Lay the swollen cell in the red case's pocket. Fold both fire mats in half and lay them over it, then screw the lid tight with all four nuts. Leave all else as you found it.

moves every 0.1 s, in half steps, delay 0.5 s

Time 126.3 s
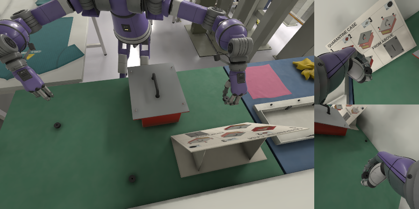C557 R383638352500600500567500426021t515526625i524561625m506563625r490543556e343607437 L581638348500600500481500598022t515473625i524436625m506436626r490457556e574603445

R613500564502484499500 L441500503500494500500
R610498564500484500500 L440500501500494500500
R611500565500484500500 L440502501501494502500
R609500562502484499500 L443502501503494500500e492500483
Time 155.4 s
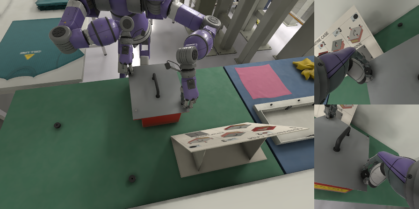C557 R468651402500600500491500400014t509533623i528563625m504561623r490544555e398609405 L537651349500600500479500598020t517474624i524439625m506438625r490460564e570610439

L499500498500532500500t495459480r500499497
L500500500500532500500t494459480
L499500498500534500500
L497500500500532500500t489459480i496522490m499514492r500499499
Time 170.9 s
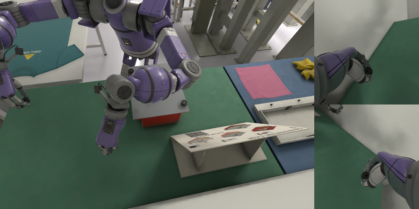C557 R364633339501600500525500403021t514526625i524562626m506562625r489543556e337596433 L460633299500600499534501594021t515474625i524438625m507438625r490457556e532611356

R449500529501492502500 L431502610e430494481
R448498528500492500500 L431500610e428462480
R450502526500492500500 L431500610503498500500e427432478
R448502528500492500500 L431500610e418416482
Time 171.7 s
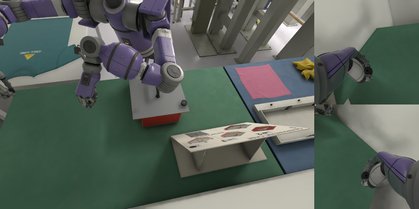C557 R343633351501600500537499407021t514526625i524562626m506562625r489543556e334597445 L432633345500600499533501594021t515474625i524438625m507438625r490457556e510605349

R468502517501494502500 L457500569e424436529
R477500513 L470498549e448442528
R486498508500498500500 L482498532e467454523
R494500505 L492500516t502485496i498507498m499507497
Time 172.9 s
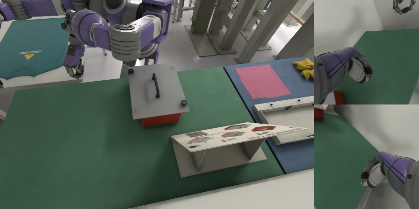C557 R327633360501600500544500410021t515526625i523562626m506562625r489543556e333597450 L411633379500600500532500595022t515474625i524437625m506439625r490457556e478575356

B479520551
B475523559
B471526568
L502498503 B469528573
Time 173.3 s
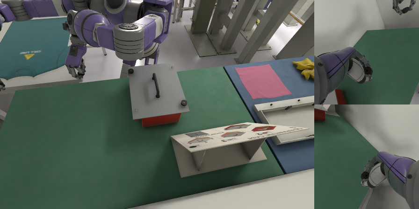C557 R332634357501600500547500412021t515525625i523562626m506562625r489543556e335597448 L415634378500600500530500595022t515474625i524437625m506438625r490457556e481575357

Rt501518495 B466529579
B465530582
B464530582
B465530581
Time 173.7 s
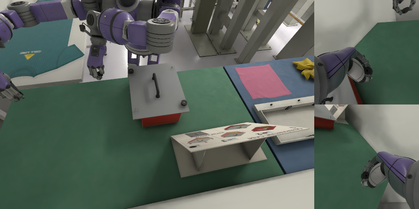C557 R360634344501600500560500420021t515525625i523562626m506562625r489543556e348597436 L439634378500600500515500599022t515474625i524437625m506438625r490457556e505575366

B468529576
B470527572
B473524564
B476521556
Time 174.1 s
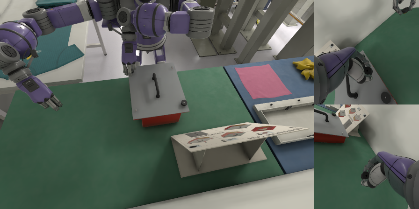C557 R411634333501600500579500438021t515526625i523562626m506562625r489543556e378597417 L479633386500600500489500599022t515474625i524437625m506438625r490457556e549575394

B480518547
R499500498 B485514537
B490510525
B495505513
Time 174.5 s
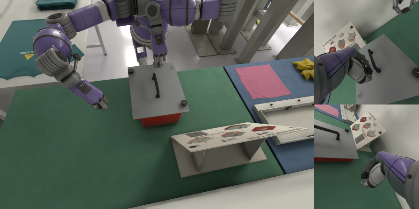C557 R450633334500600500589500454021t515526625i523562626m506562625r489543556e398597411 L506633399500600500470500596022t515474625i524437625m506438625r490457556e571575416

hold
hold
hold
hold
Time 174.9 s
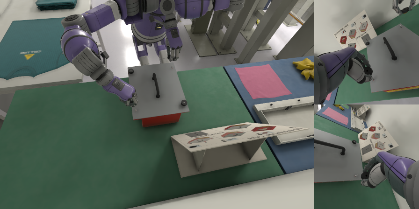C557 R475633339500600500594500466021t515526625i523562626m506562625r489543556e416597408 L523633410500600500458500591022t515474625i524437625m506438625r490457556e586575438

hold
hold
hold
R503506500 L503506500
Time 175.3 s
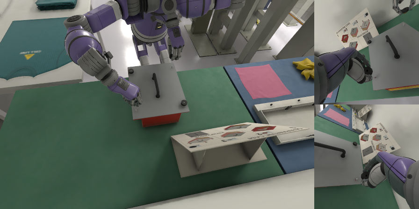C557 R477633339500600500594500467021t515526625i523562626m506562625r489543556e419597408 L524633411500600500457500590022t515474625i524437625m506438625r490457556e588575441

R506514501 L503514500
R507526502 L504526502
R507534502 L504534502500498500500
R507538502 L506538501
R506536501 L504536499
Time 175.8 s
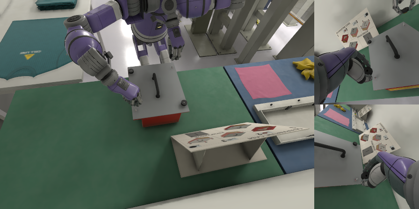C557 R477633339501600500594500467021t515526625i523562626m506562625r489543556e419597408 L524633411500600500457500590022t515474625i524437625m506438625r490457556e588575441

R503530500 L503530500
R503520500 L500520500
R501510502 L500510500
hold
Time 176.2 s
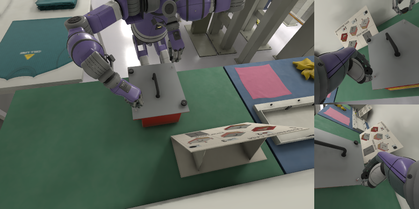C557 R479638339500600500594500467021t515526625i523562626m506562625r489543556e419598408 L525638411500600500457500590022t515474625i524437625m506438625r490457556e588578440

hold
hold
L500500500
R499502498 L500502500
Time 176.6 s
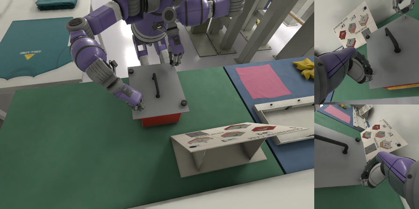C557 R480645340500600500594500467021t514526625i523562626m506562625r489543556e419601408 L526645411500600500456500590022t515474625i524437625m506438625r490457556e589582439

R499504498 L500504500
R502504499 L500506500
R502506499i499489496 L502506499
R500508500 L502508499
R500510500 L501510502
R500510500 L501510502
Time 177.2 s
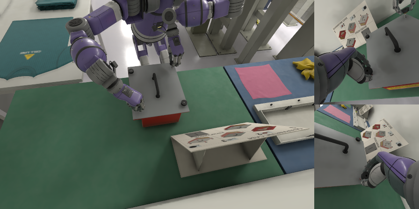C557 R479645340500600500594500467021t514526625i523562626m506562625r489543556e419601408 L526645411500600500456500590022t515474625i524437625m506438625r490457556e589582439

R500510500 L500510500
R500512500 L500512500
R500514500 L500512500t500488497i498507498e496502498
R500514500e500500500 L500510500e497498500
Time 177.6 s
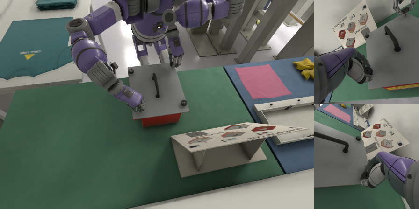C557 R480647339500600500594500467021t514526625i524562625m506562625r489543556e419601408 L526647411500600500456500590022t515474625i524437625m506438625r490457556e589583439

R500508500 L500508500
R500506500498500501500 L500508500
hold
Lt500487497
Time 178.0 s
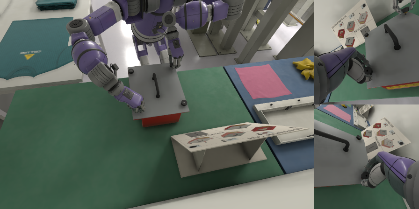C557 R480649339501600500594500467021t514526625i524562625m506562625r489543556e419602408 L526649411500600500456500590022t515474625i524437625m506438625r490457556e589584439

Lt500485497i499508498m500506498
Lt500484496i499509497m500507497
Lt500483496
L500500500
